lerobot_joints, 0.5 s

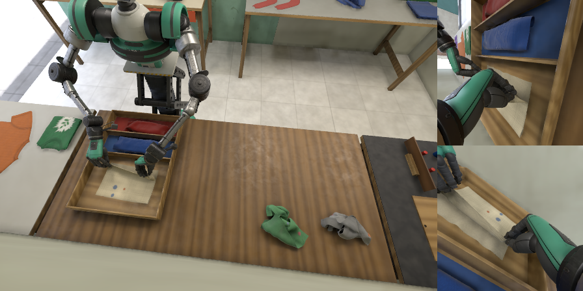R joints 43 39 -64 95 9 -45 65, 573 -102 49, 27 15 -95, 95 10 29, 0, tips 15 48 123, 23 52 126, 5 48 126, -13 47 121, -28 49 110. L joints 69 29 -78 59 101 -61 -116, 596 120 52, 49 -5 -87, 54 80 26, 0, tips 15 -48 123, 23 -54 127, 3 -50 127, -13 -47 121, -27 -49 110. Torso joints 315. Base. Camera 892 492 962, -47 -5 -88, -12 99 1
{"right_j1.pos": 43.0, "right_j2.pos": 39.1, "right_j3.pos": -64.4, "right_j4.pos": 94.9, "right_j5.pos": 8.7, "right_j6.pos": -44.6, "right_j7.pos": 65.4, "right_grip.pos": 0, "right_thumb_x.pos": 15.2, "right_thumb_y.pos": 47.8, "right_thumb_z.pos": 123.0, "right_index_x.pos": 22.9, "right_index_y.pos": 52.2, "right_index_z.pos": 126.3, "right_middle_x.pos": 5.3, "right_middle_y.pos": 48.4, "right_middle_z.pos": 125.7, "right_ring_x.pos": -13.0, "right_ring_y.pos": 47.4, "right_ring_z.pos": 121.2, "right_little_x.pos": -28.0, "right_little_y.pos": 49.4, "right_little_z.pos": 109.6, "left_j1.pos": 68.7, "left_j2.pos": 29.2, "left_j3.pos": -78.4, "left_j4.pos": 59.1, "left_j5.pos": 100.8, "left_j6.pos": -60.9, "left_j7.pos": -116.3, "left_grip.pos": 0, "left_thumb_x.pos": 14.6, "left_thumb_y.pos": -48.1, "left_thumb_z.pos": 122.7, "left_index_x.pos": 23.1, "left_index_y.pos": -54.2, "left_index_z.pos": 126.7, "left_middle_x.pos": 2.5, "left_middle_y.pos": -50.3, "left_middle_z.pos": 127.1, "left_ring_x.pos": -12.9, "left_ring_y.pos": -46.6, "left_ring_z.pos": 121.2, "left_little_x.pos": -27.1, "left_little_y.pos": -48.6, "left_little_z.pos": 109.6, "t1.pos": 314.6, "forward.pos": 0.0, "left.pos": 0.0, "turn_left.pos": 0.0}

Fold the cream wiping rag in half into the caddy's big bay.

{"right_j1.pos": 42.2, "right_j2.pos": 39.8, "right_j3.pos": -65.1, "right_j4.pos": 96.2, "right_j5.pos": 11.0, "right_j6.pos": -46.2, "right_j7.pos": 64.6, "right_grip.pos": 0, "right_thumb_x.pos": 19.1, "right_thumb_y.pos": 75.1, "right_thumb_z.pos": 107.9, "right_index_x.pos": 18.7, "right_index_y.pos": 30.4, "right_index_z.pos": 116.0, "right_middle_x.pos": 4.6, "right_middle_y.pos": 38.6, "right_middle_z.pos": 119.9, "right_ring_x.pos": -13.0, "right_ring_y.pos": 47.2, "right_ring_z.pos": 121.1, "right_little_x.pos": -27.9, "right_little_y.pos": 49.4, "right_little_z.pos": 109.6, "left_j1.pos": 68.0, "left_j2.pos": 29.2, "left_j3.pos": -79.3, "left_j4.pos": 59.8, "left_j5.pos": 100.3, "left_j6.pos": -63.0, "left_j7.pos": -116.8, "left_grip.pos": 0, "left_thumb_x.pos": 19.0, "left_thumb_y.pos": -75.0, "left_thumb_z.pos": 107.7, "left_index_x.pos": 18.9, "left_index_y.pos": -32.7, "left_index_z.pos": 116.9, "left_middle_x.pos": 4.8, "left_middle_y.pos": -37.9, "left_middle_z.pos": 120.5, "left_ring_x.pos": -12.9, "left_ring_y.pos": -46.4, "left_ring_z.pos": 121.1, "left_little_x.pos": -27.1, "left_little_y.pos": -48.5, "left_little_z.pos": 109.5, "t1.pos": 314.6, "forward.pos": 0.0, "left.pos": 0.0, "turn_left.pos": 0.0}
